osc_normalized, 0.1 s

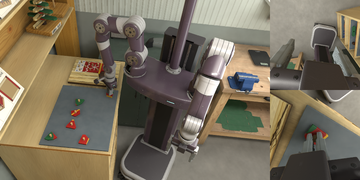R 78 -346 34, 0 0 -100, 44 90 0, 11. L 394 207 235, 0 0 -100, 0 -100 0, 94. Base. Camera 950 193 1127, -64 -27 -72, -45 89 7

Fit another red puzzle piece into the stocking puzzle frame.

[-0.016, -0.010, 0.069, 0.003, 0.001, 0.014, 1.00, 0.000, 0.000, 0.000, 0.000, 0.000, 0.000, -1.00, 0.000, 0.000, 0.000]
